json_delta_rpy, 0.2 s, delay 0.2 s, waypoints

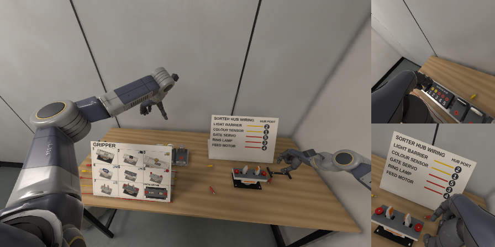R 592 -336 210, -4 34 -94, 99 11 0, 15, tips 15 26 124, 15 68 125, 6 44 74, -10 40 66, -22 39 60. L 636 284 384, 13 -8 -99, -36 -93 3, 96, tips 15 12 123, 21 -106 124, 4 -106 125, -13 -107 122, -28 -104 102. Base. Camera 120 19 754, 77 18 -61, 22 -98 0

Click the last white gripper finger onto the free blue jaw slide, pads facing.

{"right": {"position": {"x": -23.2, "y": -42.2, "z": 38.0}, "rotation": {"roll": 0.2, "pitch": 0.2, "yaw": 0.2}, "grip": 0.15, "thumb": {"thumb_x": 0.1, "thumb_y": -0.1, "thumb_z": 0.0}, "index": {"index_x": 0.6, "index_y": -0.6, "index_z": -0.1}, "middle": {"middle_x": 0.1, "middle_y": -0.3, "middle_z": -0.3}, "ring": {"ring_x": 0.0, "ring_y": 0.0, "ring_z": -0.6}, "little": {"little_x": 0.1, "little_y": 0.4, "little_z": -0.6}}, "left": {"position": {"x": 0.4, "y": -0.1, "z": 1.0}, "rotation": {"roll": 0.0, "pitch": -0.1, "yaw": 0.0}}, "base": {"forward": 0.0, "left": -0.1, "turn_left": 0.0}}
